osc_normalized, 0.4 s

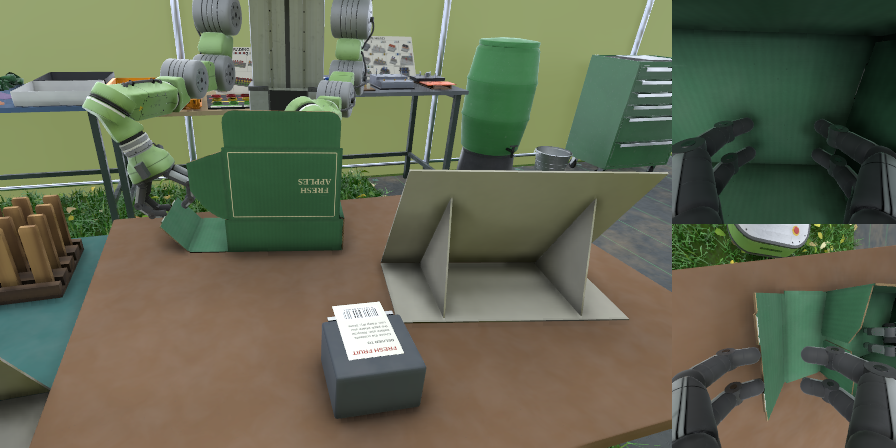R 601 -230 65, -1 42 -91, -1 91 42, 39, tips 18 -30 130, 18 25 130, -18 25 130, -18 -29 130. L 618 53 18, 20 0 -98, -2 100 0, 65, tips 18 40 143, 18 -41 142, -18 -41 143, -18 41 142. Base. Camera 1497 42 486, -89 8 -45, 7 100 3

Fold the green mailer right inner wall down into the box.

[0.004, -0.197, -0.277, -0.245, -0.013, 0.001, 0.38, 0.000, -0.002, 0.004, 0.000, 0.034, 0.007, 0.000, 0.034, 0.008, 0.000, -0.010, 0.002, 0.000, 0.000, 0.000, 0.000, 0.000, 0.000, -0.29, -0.002, 0.009, -0.002, 0.000, 0.000, 0.000, 0.000, 0.000, 0.000, 0.000, 0.000, 0.000, 0.000, 0.001, 0.001]
